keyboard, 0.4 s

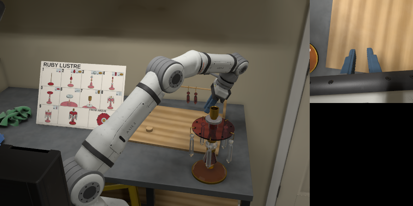R 207 646 1104, -44 90 4, 9 0 100, 22. Camera 1607, -1 49 87, 100 2 0

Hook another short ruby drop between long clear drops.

> a13 r4 w45 i1 e31 j1
